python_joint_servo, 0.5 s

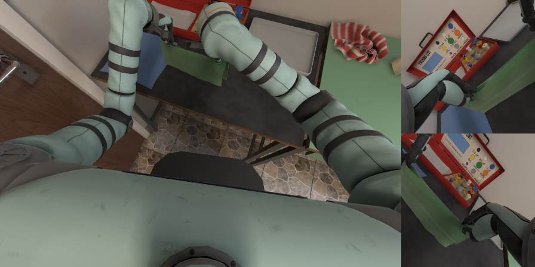R joints 59 13 -46 102 74 -147 132, 482 5 142, -1 1 -100, 98 -21 -1, 1, tips 11 39 101, 19 48 106, 4 55 105. L joints 38 14 -2 109 60 -125 51, 532 181 144, -1 0 -100, -98 21 1, 0, tips 10 -38 103, 19 -43 106, 4 -53 104. Torso joints 252. Base. Head 8 66. Camera 104 5 548, 30 6 -95, 14 -99 -2
right.servo_j([1.033, 0.225, -0.803, 1.779, 1.283, -2.563, 2.311])
right.gripper.move(0.001)
right.move_thumb(0.011, 0.039, 0.101)
right.move_index(0.019, 0.048, 0.106)
right.move_middle(0.004, 0.055, 0.105)
left.servo_j([0.659, 0.240, -0.031, 1.899, 1.047, -2.179, 0.883])
left.gripper.move(0.000)
left.move_thumb(0.010, -0.038, 0.103)
left.move_index(0.019, -0.043, 0.106)
left.move_middle(0.004, -0.053, 0.104)
torso.move(0.252)
base.move(0.000, 0.000, 0.000)
head.move(0.140, 1.152)

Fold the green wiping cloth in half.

right.servo_j([1.032, 0.225, -0.802, 1.783, 1.286, -2.568, 2.314])
right.gripper.move(0.000)
right.move_thumb(0.016, 0.061, 0.089)
right.move_index(0.016, 0.026, 0.094)
right.move_middle(0.004, 0.045, 0.101)
left.servo_j([0.658, 0.239, -0.031, 1.902, 1.049, -2.182, 0.884])
left.move_thumb(0.017, -0.066, 0.087)
left.move_index(0.015, -0.020, 0.093)
left.move_middle(0.004, -0.045, 0.101)
base.move(-0.018, -0.015, 0.000)
